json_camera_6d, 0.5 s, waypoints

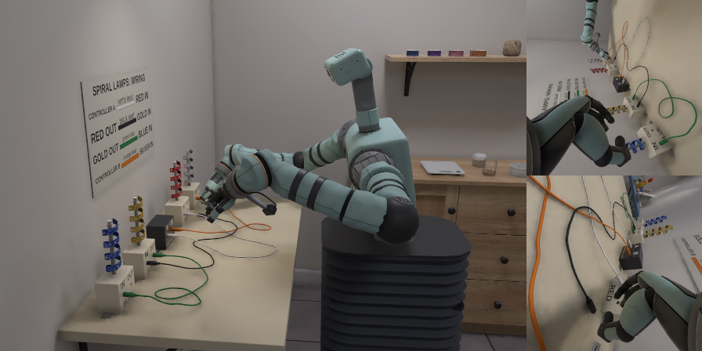R -208 96 1807, -44 79 43, -40 26 -88, 15, tips 14 20 91, 14 59 92, 5 36 62. L -132 98 1150, -68 73 9, 18 28 -94, 15, tips 14 -20 91, 14 -59 91, 5 -36 62. Base. Camera 659, 0 -96 -28
{"right": {"position": [-0.208, 0.096, 1.807], "rotation": [0.805, 0.560, -0.198, -0.397, 0.260, -0.880], "gripper": 0.015, "thumb": [0.014, 0.020, 0.091], "index": [0.014, 0.059, 0.092], "middle": [0.005, 0.036, 0.062]}, "left": {"position": [-0.132, 0.098, 1.150], "rotation": [0.711, 0.624, 0.324, 0.183, 0.281, -0.942], "gripper": 0.015, "thumb": [0.014, -0.020, 0.091], "index": [0.014, -0.059, 0.091], "middle": [0.005, -0.036, 0.062]}, "base": [0.000, 0.000, 0.000]}

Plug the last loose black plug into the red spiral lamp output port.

{"right": {"position": [-0.223, 0.120, 1.808], "rotation": [0.803, 0.563, -0.197, -0.397, 0.259, -0.880], "gripper": 0.015, "thumb": [0.014, 0.020, 0.091], "index": [0.014, 0.059, 0.092], "middle": [0.005, 0.036, 0.062]}, "left": {"position": [-0.132, 0.098, 1.150], "rotation": [0.710, 0.625, 0.324, 0.182, 0.281, -0.942], "gripper": 0.015, "thumb": [0.014, -0.019, 0.091], "index": [0.014, -0.059, 0.091], "middle": [0.006, -0.036, 0.063]}, "base": [0.000, 0.000, 0.000]}
